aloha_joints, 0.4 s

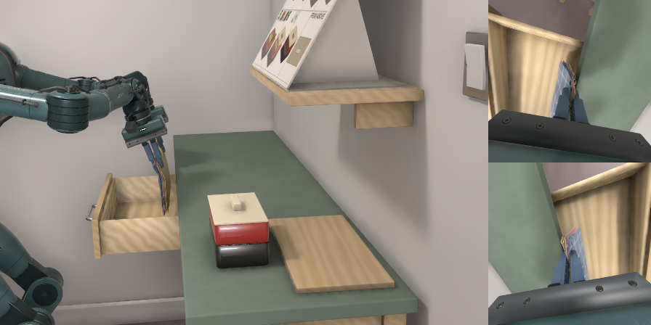R joints 81 29 -86 98 65 -84 -17, 518 -90 865, 31 -1 -95, -95 5 -31, 5. L joints 68 27 -69 96 56 -93 -32, 530 98 863, 31 -1 -95, 95 -5 31, 6. Torso joints 331. Base. Camera 478 -1768 1281, 16 96 -24, 99 -17 -2
[1.184, 0.476, -1.204, 1.674, 0.971, -1.620, -0.559, 0.05, 1.413, 0.508, -1.507, 1.716, 1.137, -1.472, -0.298, 0.05, 0.331, 0.000, 0.000, 0.000]

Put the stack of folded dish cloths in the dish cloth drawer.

[1.151, 0.464, -1.229, 1.626, 0.913, -1.550, -0.575, 0.00, 1.373, 0.495, -1.533, 1.675, 1.064, -1.414, -0.302, 0.00, 0.331, 0.000, 0.000, 0.000]
